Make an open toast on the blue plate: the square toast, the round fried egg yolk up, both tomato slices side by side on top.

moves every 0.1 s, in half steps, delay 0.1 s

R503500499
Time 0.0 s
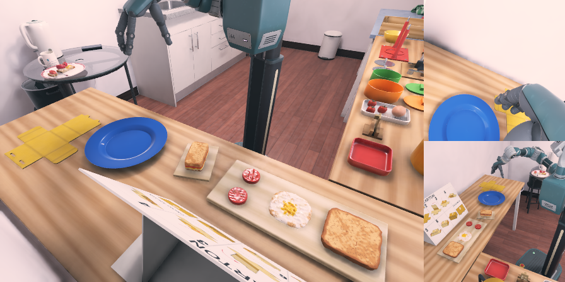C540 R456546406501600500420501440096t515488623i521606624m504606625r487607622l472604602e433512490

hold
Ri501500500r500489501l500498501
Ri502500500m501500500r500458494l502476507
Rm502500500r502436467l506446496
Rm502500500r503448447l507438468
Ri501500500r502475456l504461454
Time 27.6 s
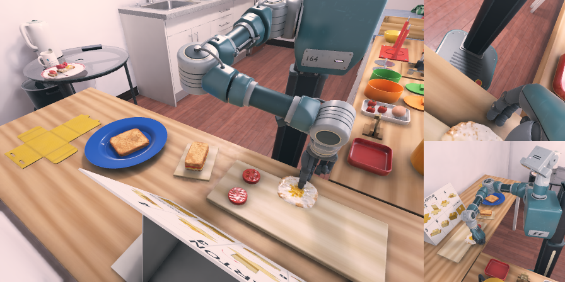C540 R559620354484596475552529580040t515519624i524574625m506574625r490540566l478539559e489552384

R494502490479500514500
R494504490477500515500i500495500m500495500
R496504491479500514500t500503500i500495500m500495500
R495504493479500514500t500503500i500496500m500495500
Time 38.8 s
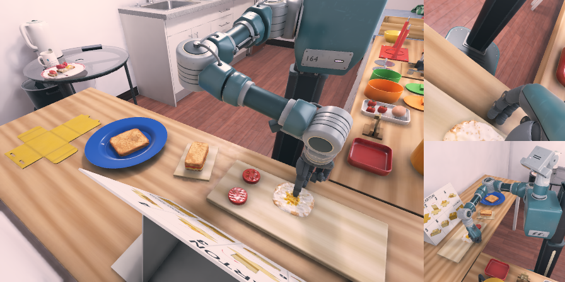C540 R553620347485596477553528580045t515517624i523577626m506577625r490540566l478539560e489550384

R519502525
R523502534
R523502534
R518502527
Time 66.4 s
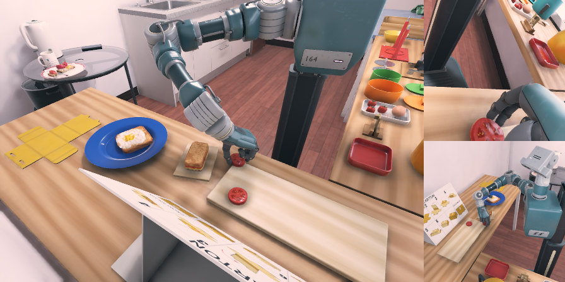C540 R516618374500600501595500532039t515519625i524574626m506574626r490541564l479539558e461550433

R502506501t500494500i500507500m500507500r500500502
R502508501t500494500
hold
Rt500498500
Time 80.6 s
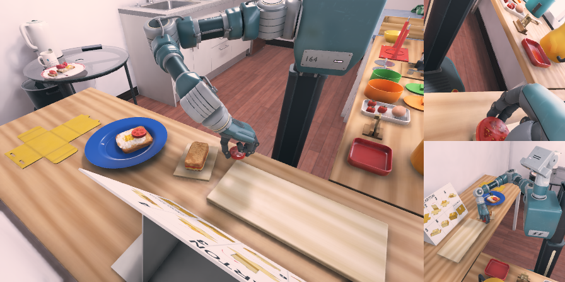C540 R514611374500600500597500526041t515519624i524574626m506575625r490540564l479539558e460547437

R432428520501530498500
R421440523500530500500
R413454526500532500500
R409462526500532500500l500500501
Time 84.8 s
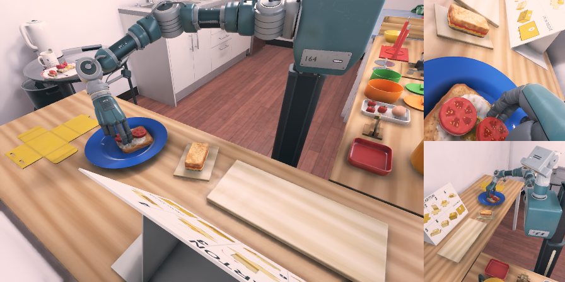C540 R423616400500600500560500420040t515519624i524574626m506575625r490540565l478539559e462541469

R504496502t500495500i500506500m500505500r500500501
R504494502t500492500i500508500m500508500l501500501
R502490501t500493500
R502482501
R504472502
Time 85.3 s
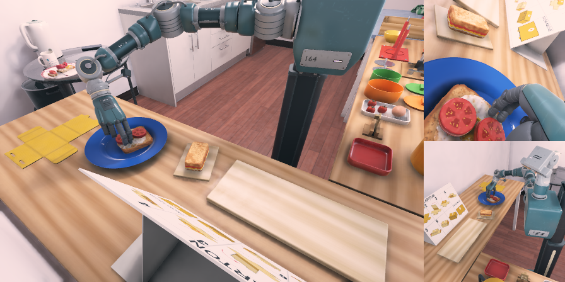C540 R423615400500600500560500420054t515513624i524581626m506582625r490540566l479539560e462541469

R507458504
R513444504
R525428508
R538418514
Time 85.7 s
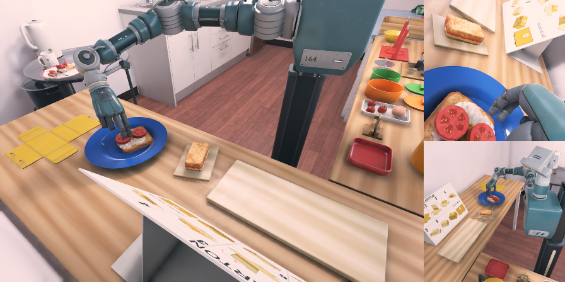C540 R424607400500600500560500420057t515511624i524582626m506583625r490540566l479539560e463539472

R552418521501500498500
R559424525
R559432525
R555440521
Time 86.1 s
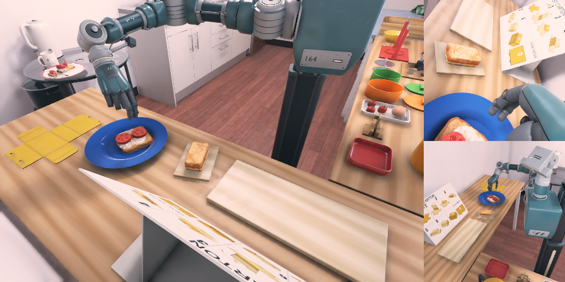C540 R433591404500600501560501420057t515511624i524582626m506583625r490540566l479539560e467535483

R540452513e513500527
R525466508e508506515
R512482504e504504506
Re500500500
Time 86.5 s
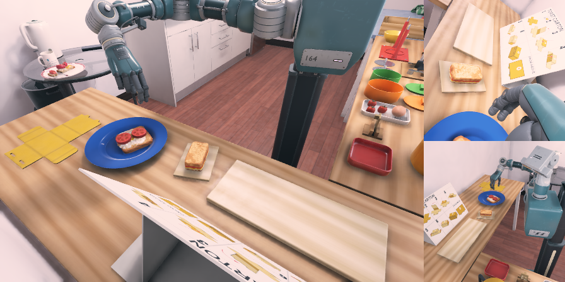C540 R441580407500600500560501420057t515511624i524582626m506583625r490540566l479539560e471534490

hold
hold
R502498501
hold
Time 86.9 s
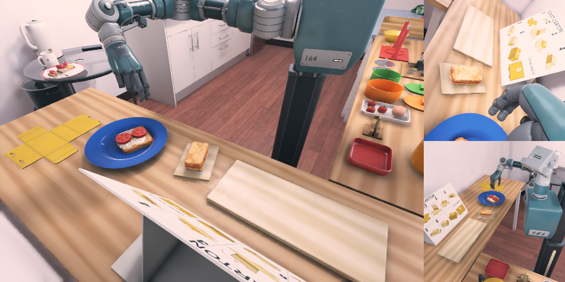C540 R441580407500600501560501420057t515511624i524582626m506583625r490540566l479539560e471534490

hold
hold
hold
hold
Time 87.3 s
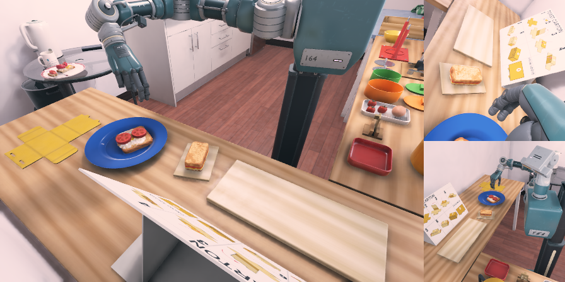C540 R441579407500600501560500420057t515511624i524582626m506583625r490540566l479539560e471534490

done
